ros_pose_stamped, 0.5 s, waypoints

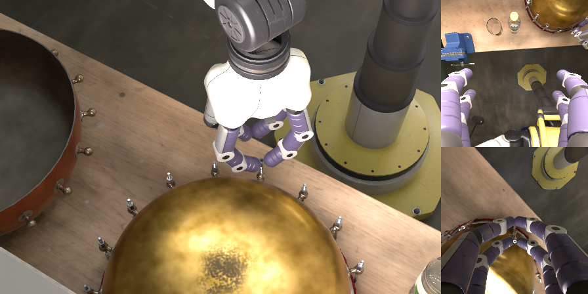R 663 1 124, 0 1 -100, -78 63 0, 0, tips 30 -11 234, 29 12 234, -29 16 235, -29 -15 235. L 491 353 400, 0 0 -100, 0 -100 0, 202, tips 29 117 235, 29 -117 235, -29 -117 235, -29 117 235. Camera 1131 300 1101, -38 -31 -87, -58 81 -3
right_pose: {position: {x: 0.6635, y: 0.0014, z: 0.1240}, orientation: {x: -0.431, y: 0.902, z: 0.003, w: 0.002}}
right_gripper: {position: 0.0000}
right_thumb: {thumb_x: 0.0295, thumb_y: -0.0106, thumb_z: 0.2339}
right_index: {index_x: 0.0295, index_y: 0.0120, index_z: 0.2343}
right_middle: {middle_x: -0.0295, middle_y: 0.0164, middle_z: 0.2347}
right_ring: {ring_x: -0.0295, ring_y: -0.0151, ring_z: 0.2353}
left_pose: {position: {x: 0.4914, y: 0.3533, z: 0.3995}, orientation: {x: 1.000, y: 0.000, z: 0.000, w: 0.000}}
left_gripper: {position: 0.2017}
left_thumb: {thumb_x: 0.0295, thumb_y: 0.1168, thumb_z: 0.2346}
left_index: {index_x: 0.0295, index_y: -0.1167, index_z: 0.2346}
left_middle: {middle_x: -0.0295, middle_y: -0.1167, middle_z: 0.2346}
left_ring: {ring_x: -0.0295, ring_y: 0.1168, ring_z: 0.2345}

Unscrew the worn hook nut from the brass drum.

right_pose: {position: {x: 0.6638, y: 0.0010, z: 0.1237}, orientation: {x: -0.428, y: 0.904, z: 0.002, w: 0.002}}
right_gripper: {position: 0.0160}
right_thumb: {thumb_x: 0.0295, thumb_y: -0.0221, thumb_z: 0.2342}
right_index: {index_x: 0.0295, index_y: 0.0222, index_z: 0.2345}
right_middle: {middle_x: -0.0295, middle_y: 0.0222, middle_z: 0.2344}
right_ring: {ring_x: -0.0295, ring_y: -0.0223, ring_z: 0.2347}
left_pose: {position: {x: 0.4916, y: 0.3529, z: 0.3996}, orientation: {x: 1.000, y: 0.000, z: 0.000, w: 0.000}}
